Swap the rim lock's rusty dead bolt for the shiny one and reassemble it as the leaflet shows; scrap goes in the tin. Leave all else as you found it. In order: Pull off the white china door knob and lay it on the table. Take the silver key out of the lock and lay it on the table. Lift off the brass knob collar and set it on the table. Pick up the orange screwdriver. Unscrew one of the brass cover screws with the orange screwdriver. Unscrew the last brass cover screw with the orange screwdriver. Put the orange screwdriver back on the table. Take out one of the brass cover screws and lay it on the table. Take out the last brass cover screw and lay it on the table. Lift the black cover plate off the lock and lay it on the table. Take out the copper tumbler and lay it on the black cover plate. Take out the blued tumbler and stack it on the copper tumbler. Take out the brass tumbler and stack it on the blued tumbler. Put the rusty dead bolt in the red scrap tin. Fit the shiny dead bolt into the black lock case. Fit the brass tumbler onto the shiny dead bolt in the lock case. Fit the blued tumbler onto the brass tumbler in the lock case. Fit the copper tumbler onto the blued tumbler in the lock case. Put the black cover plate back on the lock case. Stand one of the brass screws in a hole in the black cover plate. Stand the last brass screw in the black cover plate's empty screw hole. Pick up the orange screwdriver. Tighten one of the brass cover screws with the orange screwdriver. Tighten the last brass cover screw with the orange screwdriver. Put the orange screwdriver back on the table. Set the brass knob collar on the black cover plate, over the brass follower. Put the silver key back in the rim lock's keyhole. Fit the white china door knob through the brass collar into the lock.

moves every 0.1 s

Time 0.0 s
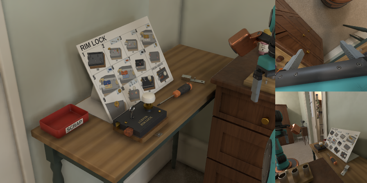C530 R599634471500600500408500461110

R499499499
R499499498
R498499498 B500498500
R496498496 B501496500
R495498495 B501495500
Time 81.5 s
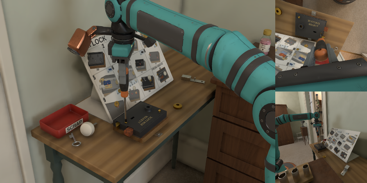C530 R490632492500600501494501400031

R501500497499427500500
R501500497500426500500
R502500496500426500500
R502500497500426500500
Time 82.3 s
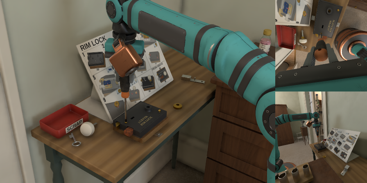C530 R491632490500600500599500486031

hold
hold
hold
R502497499500478500500
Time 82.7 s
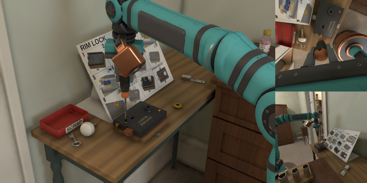C530 R491632490500600500599500490031

R503494499500458500500
R502493499500474500500
R501493499500512500500
R499496499500547500500
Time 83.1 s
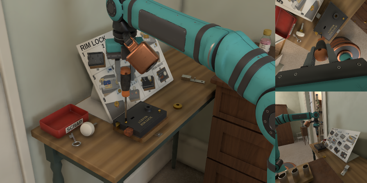C530 R491631490500600500599500514031

R498498501500564500500
R498498501500569501500
R499498502500571501500
R499498502500571501500
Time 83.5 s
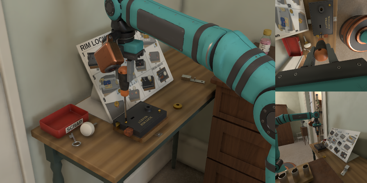C530 R490630491500600500582500443031

R500498502500572501500
R500499502500572500500
R501499502500572500500
R502499502501572500500
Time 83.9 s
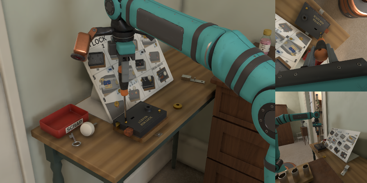C530 R490630492500600499515499401031

R503499502501572500500
R503498502501572500500
R503498502500572500500
R503498501500572500500
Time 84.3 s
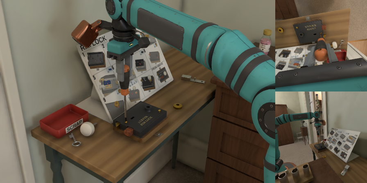C530 R490630493500600500438500422031

R504499500500572500500
R504499499501571500500
R504499499501571500500
R504498498500572499500
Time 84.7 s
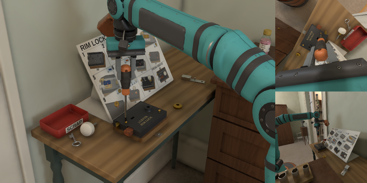C530 R491630493499600500400499491031

R504498498500572499500
R503500497500572500500
R503502497500572500500
R502503496500572500500
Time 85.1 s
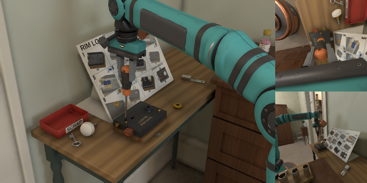C530 R492631492500600500419499559031

R502503496499572500500
R501502496499572500500
R500501496499572500500
R500501497499551500500
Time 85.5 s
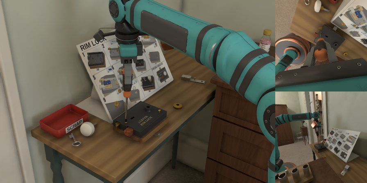C530 R493632491500600500498500600031

R500500499500509500500
R501500501500467500500
R501500502500441500500
R501500502500431500500
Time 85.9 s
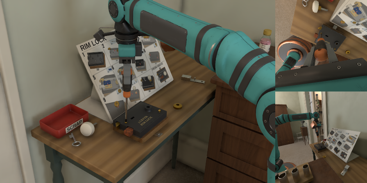C530 R492632492500600500487500599031

R501500502500428500500
R500500502500428500500
R500500502500427500500
R499500501500427500500
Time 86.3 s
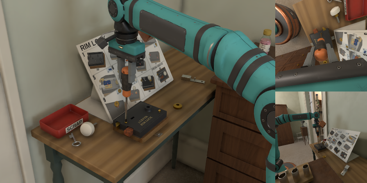C530 R492632492500600500426500567031

R499500501500427501500
R498500500500427501500
R498500500500427500500
R498500499500427500500
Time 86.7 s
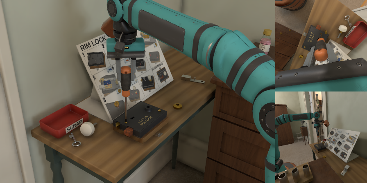C530 R491632493500600500402500482031

R498500499500427500500
R498500499500427501500
R499500498499426501500
R499500498499426500500
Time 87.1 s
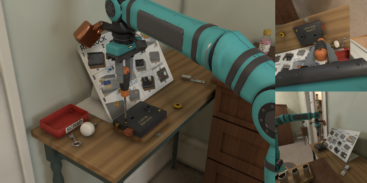C530 R490632492500600500446500416031

R499500497500427500500
R500500497500427500500
R501500497500427501500
R501500497499427500500
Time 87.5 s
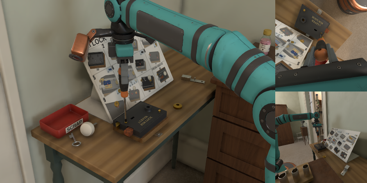C530 R490632491500600501524501403031

R502500497499427500500
R502500497500427500500
R503500497500427500500
R503500497500433500500
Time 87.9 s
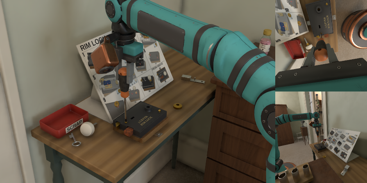C530 R490632491500600500587500451031

R502500498500454500500
R502500499500475500500
hold
hold
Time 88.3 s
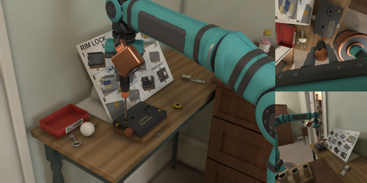C530 R491632490500600500599500488031

hold
R502497499500477500500
R503494499500457500500
R502493499500473500500
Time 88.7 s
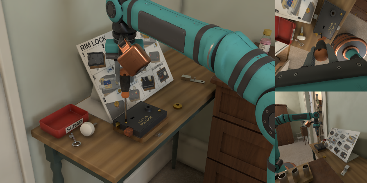C530 R491632490500600500600500508031

R500493499500511500500
R499495500500546500500
R498498501500564500500
R499498501500569501500
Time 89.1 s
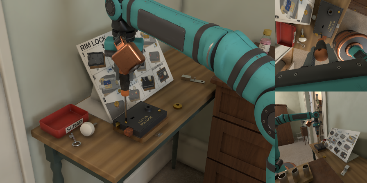C530 R491630491501600500598499480031

R499498501500571501500
R499498502500571501500
R500499502500572501500
R500499503500572500500
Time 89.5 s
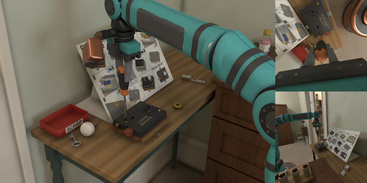C530 R490630491500600500553500415031

R501499502500572500500
R502498502500572500500
R503499502501572500500
R503498502501572500500
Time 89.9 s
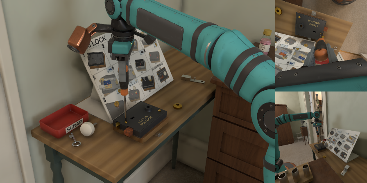C530 R490630492500600499474499403031

R503499501501572500500
R503499501500572500500
R504499500500572500500
R504498500500572500500
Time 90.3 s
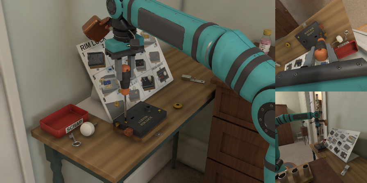C530 R491630493500600500417499444031

R504498499500572500500
R504498498500572499500
R504499498500572499500
R503500497500572499500
